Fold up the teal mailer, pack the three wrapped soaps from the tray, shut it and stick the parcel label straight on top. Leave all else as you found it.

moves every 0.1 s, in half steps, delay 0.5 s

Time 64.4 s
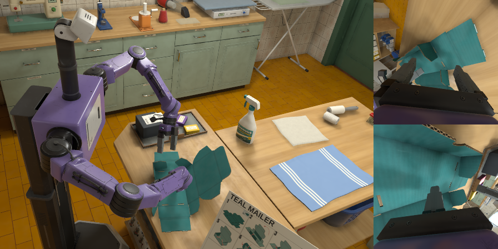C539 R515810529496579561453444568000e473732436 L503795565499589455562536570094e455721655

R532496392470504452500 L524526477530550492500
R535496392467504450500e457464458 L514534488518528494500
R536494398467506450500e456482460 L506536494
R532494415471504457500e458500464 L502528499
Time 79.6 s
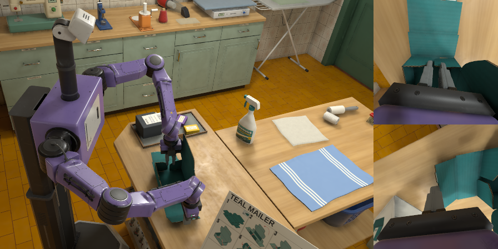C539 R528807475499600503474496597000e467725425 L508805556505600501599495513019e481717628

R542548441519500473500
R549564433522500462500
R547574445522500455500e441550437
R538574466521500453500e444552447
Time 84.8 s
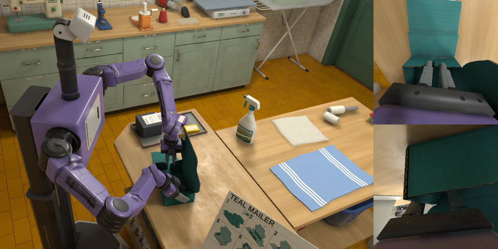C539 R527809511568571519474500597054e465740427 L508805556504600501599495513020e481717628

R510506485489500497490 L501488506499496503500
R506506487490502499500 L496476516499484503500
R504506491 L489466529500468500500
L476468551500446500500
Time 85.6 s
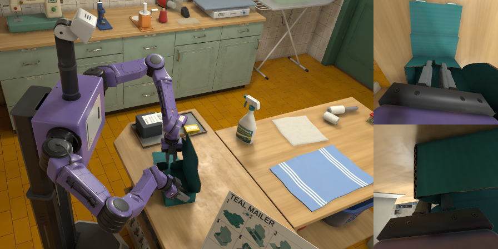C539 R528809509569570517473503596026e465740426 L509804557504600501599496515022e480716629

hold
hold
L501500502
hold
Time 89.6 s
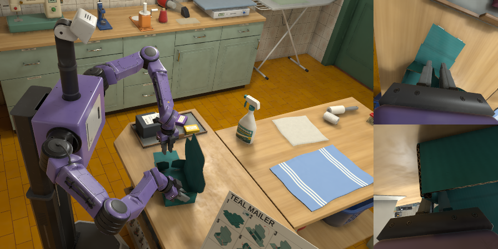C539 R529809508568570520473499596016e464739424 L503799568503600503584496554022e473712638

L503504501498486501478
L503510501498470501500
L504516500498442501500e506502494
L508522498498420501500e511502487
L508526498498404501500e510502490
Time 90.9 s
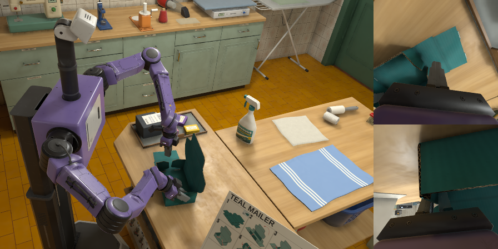C539 R529809508569570518473502596017e465739425 L505804567501600502533498594000e475712636

L502546496
R500506500496500500500 L502530499
R499506498498500501500 L500518500
R501506497504500502500
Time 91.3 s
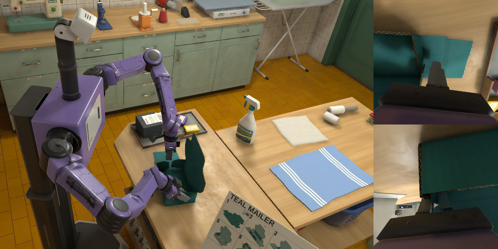C539 R529809508569570517473502596017e465739426 L506810567500600500484500599000e477713633

R500506496508500502500
R501506495511500503500
R501506495512500505500
hold
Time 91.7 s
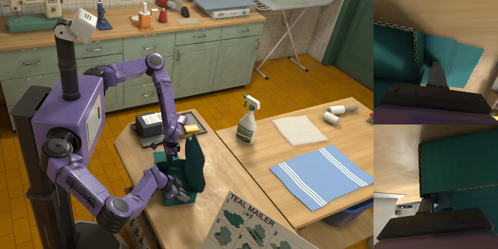C539 R529809508569570517473502596016e465739426 L507818566499600500475500597000e479717631

R501506495506498503500
hold
hold
hold
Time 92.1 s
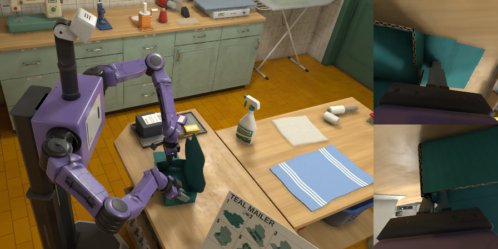C539 R529809508568570519474499597014e464739425 L507818566500600499475501597000e479717631

hold
hold
hold
R501506495497500499500
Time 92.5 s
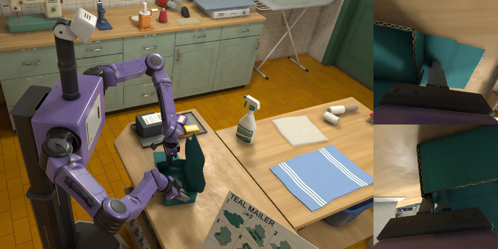C539 R529809508568570522474495596014e463739424 L507818566500600499475501597000e479717631

R500506496493500500500
R501506497487500498500
R500506500487498498500
R500506500487498498500
R499506503489498497500
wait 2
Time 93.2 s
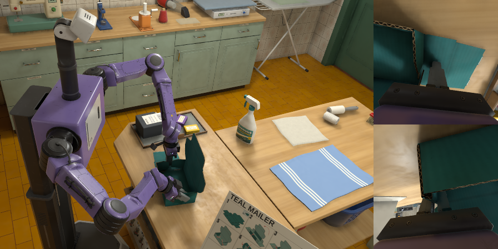C539 R529809508568570520474497597014e463739424 L507818566500600499475501597000e479717631

hold
hold
R499506503497498499506
R499512503
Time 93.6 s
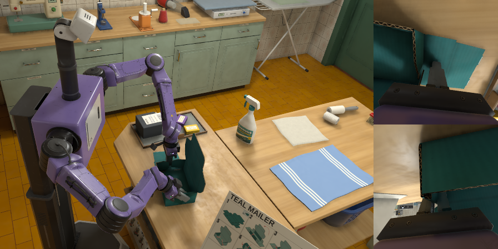C539 R529809508569571517474502597014e465739425 L507818566500600500475500597000e479717631

R499518503
R499522503
R499526503
R499526503499498503506
R499524503
R499520503
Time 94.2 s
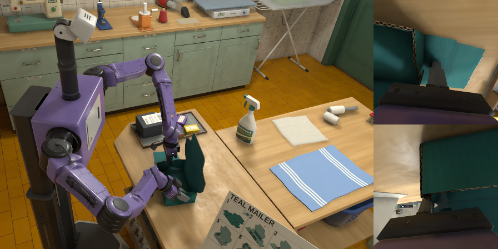C539 R529809507569570516474504597014e465739426 L507818566500600500475500597000e479717631

R499520503
R499522503
R499524503498500501500
R499524503
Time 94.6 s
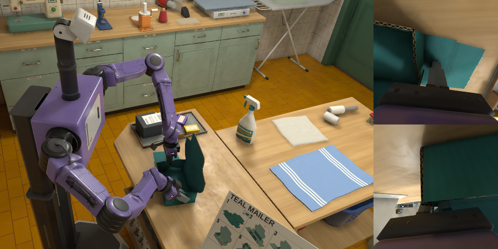C539 R529811507569570516474504596015e465740426 L507818566500600500475500597000e479717631

R499526503
hold
R501526502
hold
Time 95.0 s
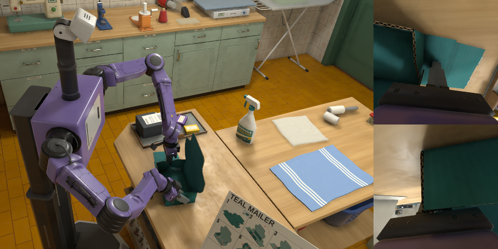C539 R529812507569571516474504596015e465740426 L507818566500600500475500597000e479717631

hold
hold
hold
hold
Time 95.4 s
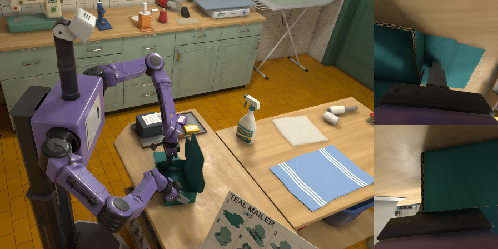C539 R529813507568572516474504596015e465740427 L507818566500600500475500597000e479717631

R502522503
hold
hold
L501502502
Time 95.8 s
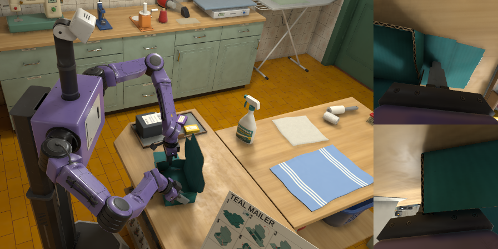C539 R528813507568572516474504596014e465740427 L507818566500600500475501597000e479717631

L499494503
L497486518
L491476537
L487478570e453488562
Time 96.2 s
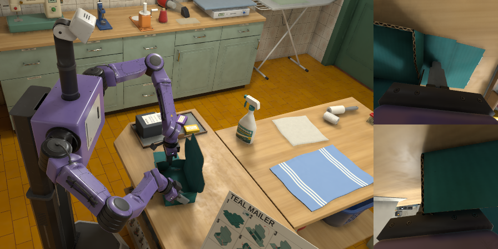C539 R528813507568572516474504596014e465740427 L506818566500600500475500597000e479717631

L478484598e429496585
L474494619e413502594
L471500623e403508593
L475512602e420514569
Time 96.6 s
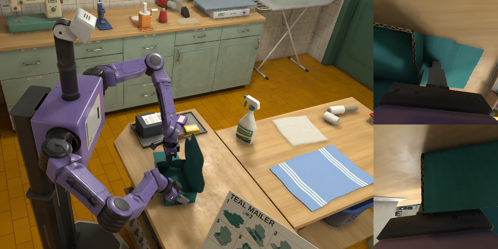C539 R528813507567572516474504596014e465740427 L506817566500600500475500597000e479716631

L484526572
L492532542
L499530519
L505522504
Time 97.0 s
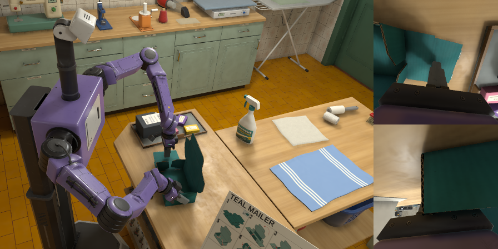C539 R528813507567572516474504596014e465740427 L503814579500600499475501597000e470715643

L506514494
L506508487
L507504484
L507500484
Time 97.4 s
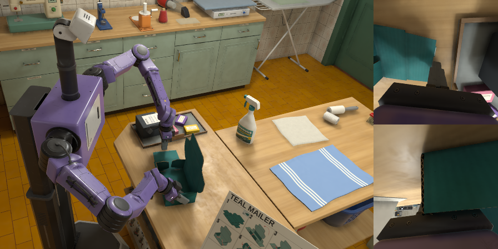C539 R528813507567572516473504596014e465740427 L499816592500600499475501597000e460717652

L506492487497500499500
L507472489492500498500
L509452483486500496500
L511436475
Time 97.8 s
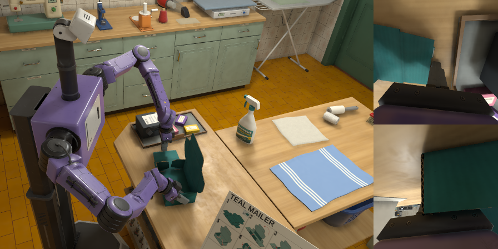C539 R528813507567572516473504596014e465740427 L499818592500600500475500597000e461718651

L512430465493500500500e490482506
L515432454503500501500
L518440448511500503500
L519452445516500504500
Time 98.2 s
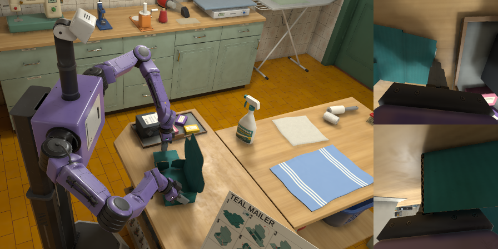C539 R528813507567572516473504596014e465740427 L500817591500600500475500597000e461717650

L518462448518500503500
L516482475512500500500
L508504509503500494500
L506532550495500487500
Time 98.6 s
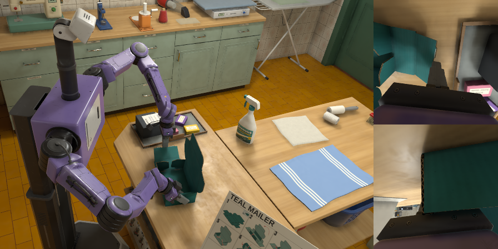C539 R528813507567572516473504596014e465740427 L501807587501600496475504597000e459714652

L504554579494500481500e429544566
L509570580495500475500e431554560
L512578565498500473500e449548543
L516574539499500475500
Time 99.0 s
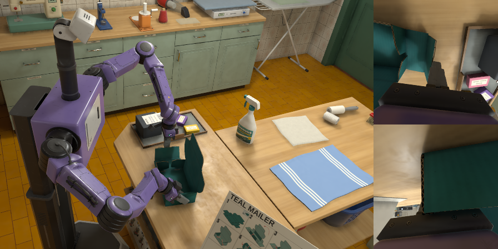C539 R528813507567573516473504596014e466740427 L502800580499600505475495597000e468708643

L514558517498500480500
L514534496494500485500
L512508481486500487500
L513482467471500489500
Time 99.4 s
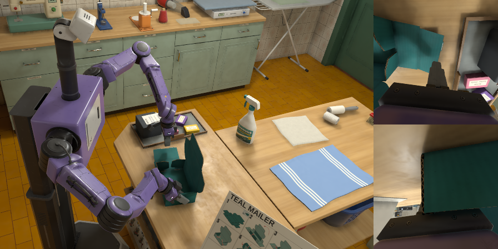C539 R528813507567573516473504596014e465740427 L503806589508600502475500597000e460713651

L515462457454500487500
L516448444440500484500
L519442433433500483500
L521448437440500484500
